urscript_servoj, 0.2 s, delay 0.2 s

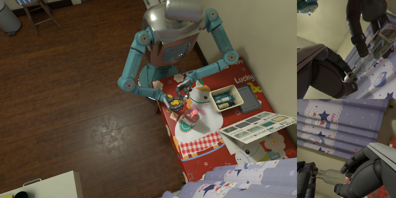R joints 64 44 -108 99 -86 -79 -108, 516 -134 894, 36 74 57, 91 -42 -3, 25, tips 15 26 124, 21 65 125, 4 66 125. L joints 83 14 -112 104 -70 -60 36, 511 -120 968, 89 -24 38, 31 94 -16, 17, tips 15 -31 125, 21 -64 125, 4 -61 124. Torso joints 210. Base. Camera 834 -537 2061, -34 17 -93, 39 92 3
servoj([1.1087, 0.7617, -1.8912, 1.7327, -1.4973, -1.3727, -1.8787]) # right
rq_move(188) # right
set_thumb([0.015, 0.026, 0.124]) # right
set_index([0.021, 0.065, 0.125]) # right
set_middle([0.004, 0.066, 0.125]) # right
servoj([1.4443, 0.2431, -1.9478, 1.8094, -1.2226, -1.0472, 0.6212]) # left
rq_move(211) # left
set_thumb([0.015, -0.031, 0.125]) # left
set_index([0.021, -0.064, 0.125]) # left
set_middle([0.004, -0.061, 0.124]) # left
set_torso([0.210])
set_base([0.000, 0.000, 0.0000])

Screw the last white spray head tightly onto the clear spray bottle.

rq_move(228) # right
set_thumb([0.016, 0.038, 0.121]) # right
set_index([0.020, 0.055, 0.123]) # right
set_middle([0.005, 0.064, 0.125]) # right
servoj([1.4273, 0.2347, -1.9583, 1.7828, -1.2653, -1.0611, 0.6356]) # left
rq_move(251) # left
set_thumb([0.015, -0.049, 0.119]) # left
set_index([0.021, -0.053, 0.122]) # left
set_middle([0.004, -0.054, 0.121]) # left
